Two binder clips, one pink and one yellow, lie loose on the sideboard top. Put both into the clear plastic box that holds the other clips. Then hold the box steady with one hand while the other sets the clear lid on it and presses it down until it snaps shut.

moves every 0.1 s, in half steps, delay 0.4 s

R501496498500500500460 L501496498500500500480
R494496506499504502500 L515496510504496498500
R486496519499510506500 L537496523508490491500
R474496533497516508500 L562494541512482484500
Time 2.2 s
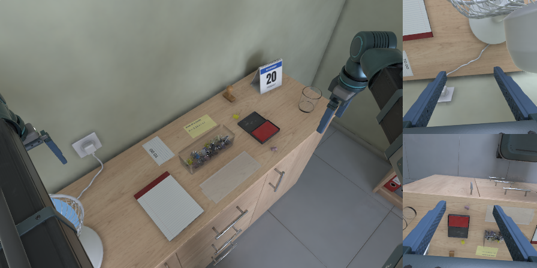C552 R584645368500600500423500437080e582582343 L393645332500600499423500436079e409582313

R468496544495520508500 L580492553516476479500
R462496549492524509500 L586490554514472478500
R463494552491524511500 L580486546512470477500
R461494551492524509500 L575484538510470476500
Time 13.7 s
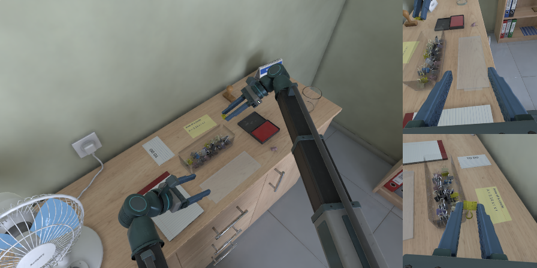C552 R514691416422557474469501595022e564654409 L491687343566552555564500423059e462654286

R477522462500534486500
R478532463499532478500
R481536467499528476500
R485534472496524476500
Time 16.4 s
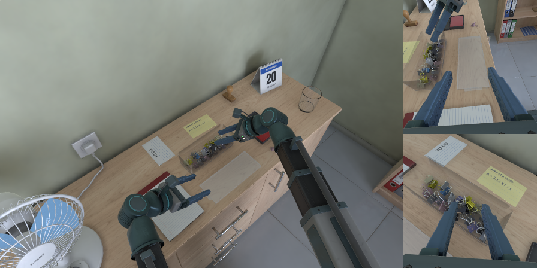C552 R509697396431567526535500593040e554654357 L491687343566552555564500423059e462654286

R608498490500536500500
R606504489498536496500
R599514489493534493500
R590528493487530487500
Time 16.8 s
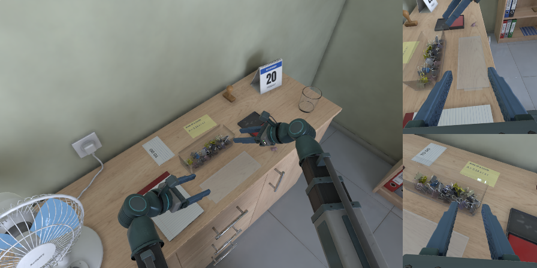C552 R528693394434561544555500584040e569654344 L491687343566552555564500423059e462654286

R577538494482524484500 L499498497
R564542493477520481500
R555544495475518480500
R544538494476516482500
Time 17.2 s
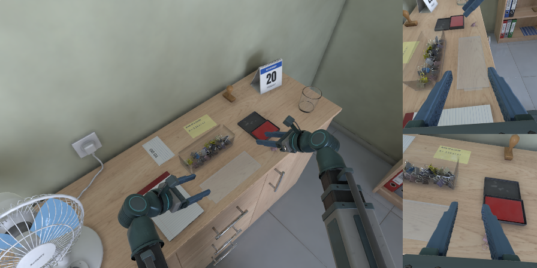C552 R550695393449565557574501567040e580654333 L491687343566552555564500423059e462654286

R532530494479512484500
R519518496486506489500
R508508498
hold
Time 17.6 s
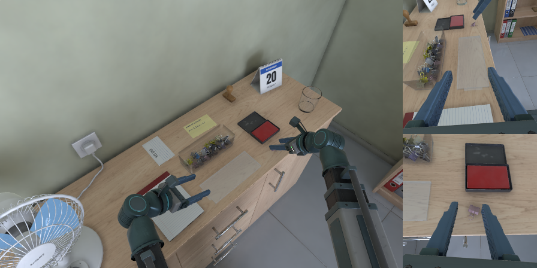C552 R563704392466579551583500555040e583654334 L491687343566552555564500423059e462654286

hold
R499496497500500500500
hold
R496502502497500498500
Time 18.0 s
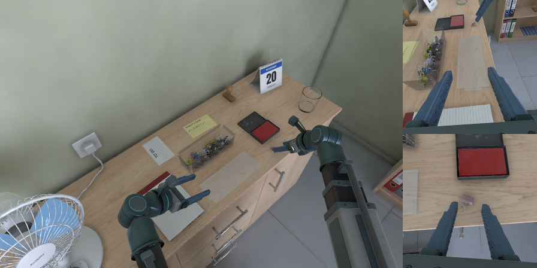C552 R567708391473585545585500552040e582654338 L491687343566552555564500423059e462654286

R485510512489500495500
R480518516482502491500 L501498498
R484522514478500486500
R491520506478500486500
R496514502481500488500
R500508500486500491500
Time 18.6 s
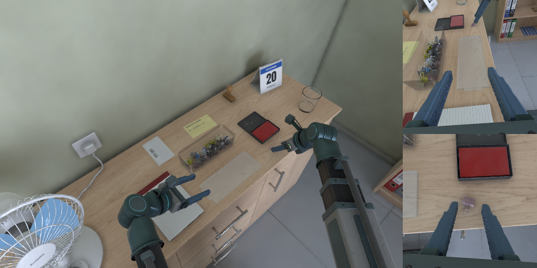C552 R565710393475588541585500552040e580654341 L491687343566552555564500423059e462654286

R501502498493500496500
hold
R499496497
hold
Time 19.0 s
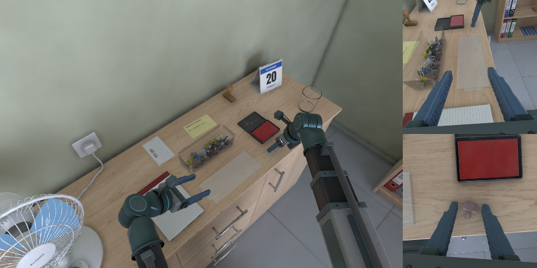C552 R563714395483595527586500552040e574654352 L491687343566552555564500423059e462654286

hold
R501496498500500500475
hold
hold
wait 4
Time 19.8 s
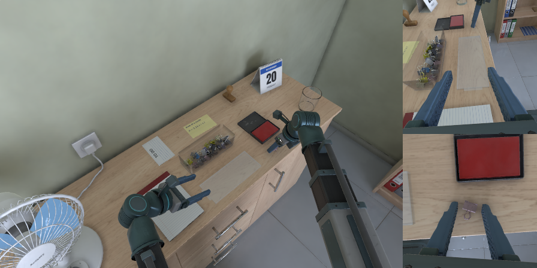C552 R563714395484595525586500551040e573654354 L491687343566552555564500423059e462654286

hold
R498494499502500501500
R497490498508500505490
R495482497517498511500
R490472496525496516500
